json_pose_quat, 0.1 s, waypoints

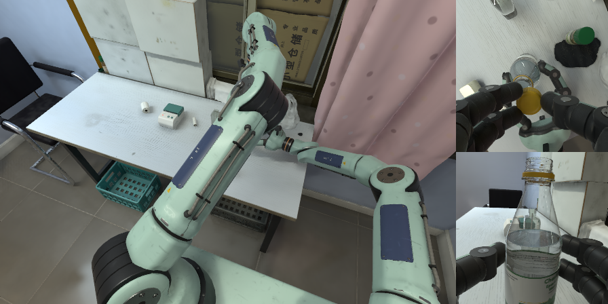R 737 196 122, 21 98 -5, 98 -21 0, 52, tips 0 -37 176, 15 38 178, -15 38 178. L 747 190 256, 0 0 -100, 90 -44 0, 19, tips 0 21 175, 15 -19 177, -15 -22 177. Camera 41 26 852, 58 22 -78, 35 -94 0
{"right": {"position": [0.737, 0.196, 0.122], "rotation": [0.432, -0.564, -0.457, -0.535], "gripper": 0.052, "thumb": [0.000, -0.037, 0.176], "index": [0.015, 0.038, 0.178], "middle": [-0.015, 0.038, 0.178]}, "left": {"position": [0.747, 0.190, 0.256], "rotation": [0.000, -0.849, -0.528, 0.000], "gripper": 0.019, "thumb": [0.000, 0.021, 0.175], "index": [0.015, -0.019, 0.177], "middle": [-0.015, -0.022, 0.177]}}

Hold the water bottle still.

{"right": {"position": [0.743, 0.183, 0.119], "rotation": [0.433, -0.563, -0.457, -0.536], "gripper": 0.038, "thumb": [0.000, -0.006, 0.165], "index": [0.015, 0.013, 0.171], "middle": [-0.015, 0.012, 0.171]}, "left": {"position": [0.747, 0.190, 0.257], "rotation": [0.000, -0.851, -0.525, 0.000], "gripper": 0.004, "thumb": [0.000, -0.007, 0.162], "index": [0.015, 0.002, 0.168], "middle": [-0.015, 0.003, 0.167]}}
